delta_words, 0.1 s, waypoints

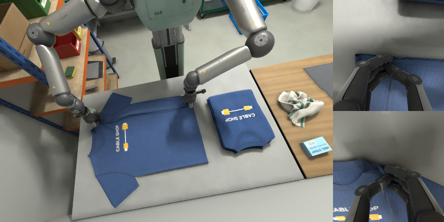R -542 891 360, 0 100 0, -17 0 98, 0, tips 0 -3 140, 23 0 141, 0 14 146, -23 2 142. L 57 891 462, 0 100 0, 16 0 -99, 0, tips 0 3 140, 23 0 142, 0 -13 146, -23 -2 142. Base. Camera 1709, -9 90 42, 99 10 0

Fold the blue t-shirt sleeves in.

R left 1 down 4 away 1 tipaway 0t500514492i500499500m500483494r500497499 L down 1 tipaway 0t500484491i500502500m500516495r500503499 B500501500
